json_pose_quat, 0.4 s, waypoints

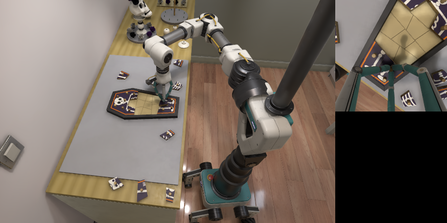R 375 -328 59, 0 0 -100, 1 -100 0, 6, tips 0 -10 198, 8 5 198, -8 5 199. Base. Camera 404 399 920, -4 -59 -80, -100 8 -1
{"arm": {"position": [0.375, -0.328, 0.059], "rotation": [0.002, -1.000, -0.003, 0.000], "gripper": 0.006, "thumb": [0.000, -0.010, 0.198], "index": [0.008, 0.005, 0.198], "middle": [-0.008, 0.005, 0.199]}, "base": [0.000, 0.000, 0.000]}

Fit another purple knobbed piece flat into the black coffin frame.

{"arm": {"position": [0.375, -0.328, 0.056], "rotation": [0.002, -1.000, 0.004, 0.001], "gripper": 0.017, "thumb": [0.000, 0.008, 0.192], "index": [-0.016, -0.010, 0.186], "middle": [0.016, -0.010, 0.187]}}
